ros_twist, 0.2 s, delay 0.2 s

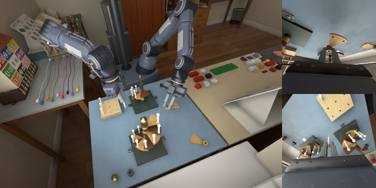R 490 -117 905, 9 15 -99, -86 51 0, 9. L 544 94 811, 32 -51 -80, 85 53 0, 18. Base. Camera 919 -126 1363, -67 16 -72, 32 94 -9

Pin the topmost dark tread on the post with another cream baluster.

right_twist: {linear: {x: -0.066, y: 0.167, z: 0.076}, angular: {x: -0.01, y: 0.01, z: -0.59}}
right_gripper: {position: 0.000}
left_twist: {linear: {x: 0.000, y: 0.000, z: 0.000}, angular: {x: 0.00, y: 0.00, z: 0.00}}
left_gripper: {position: 0.000}
cmd_vel: {linear: {x: 0.000, y: 0.000}, angular: {z: 0.00}}
